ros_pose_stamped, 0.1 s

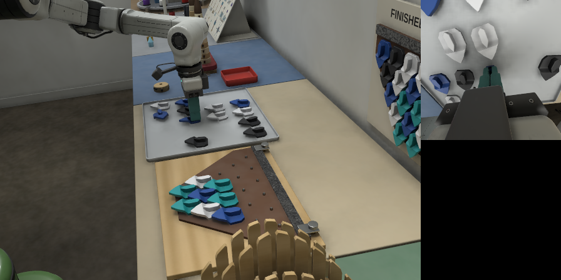R 729 125 825, 0 0 -100, 0 -100 0, 6. Base. Camera 627 -957 1334, 11 87 -48, 98 -18 -10
pose: {position: {x: 0.7295, y: 0.1251, z: 0.8247}, orientation: {x: 1.000, y: -0.001, z: -0.001, w: 0.000}}
gripper: {position: 0.0065}
base: {forward: 0.0000, left: 0.0000, turn_left: 0.000}

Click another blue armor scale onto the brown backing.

pose: {position: {x: 0.7298, y: 0.1162, z: 0.8473}, orientation: {x: 1.000, y: -0.001, z: 0.000, w: 0.000}}
gripper: {position: 0.0000}
